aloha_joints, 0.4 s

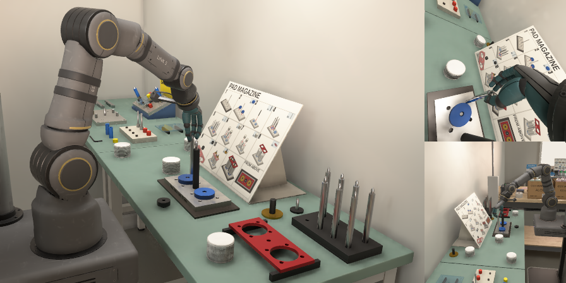R joints -14 10 18 109 3 25 -10, 453 260 997, 1 0 -100, 79 61 0, 19, tips 13 23 105, 20 56 105, 6 55 105. Torso joints 525. Base. Camera -48 -817 1340, 45 85 -29, 89 -46 3
[-0.240, 0.167, 0.311, 1.897, 0.052, 0.440, -0.166, 0.24, 0.013, 0.023, 0.105, 0.020, 0.056, 0.105, 0.006, 0.055, 0.105, 0.525, 0.000, 0.000, 0.000]

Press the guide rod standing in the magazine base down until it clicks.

[-0.240, 0.167, 0.311, 1.897, 0.052, 0.439, -0.166, 0.06, 0.013, 0.032, 0.105, 0.020, 0.048, 0.105, 0.006, 0.048, 0.105, 0.525, 0.000, 0.000, 0.000]
